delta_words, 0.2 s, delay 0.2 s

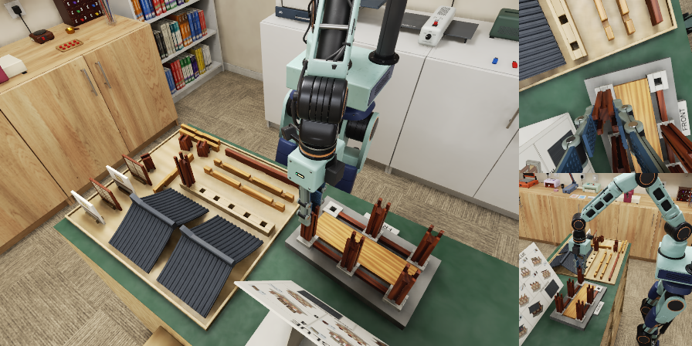R 77 555 411, -1 100 -1, 66 1 75, 25. Base. Camera 691, -4 72 69, 100 6 0

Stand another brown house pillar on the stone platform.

R left 1 down 9 tipaway 0 close 11 B500500500
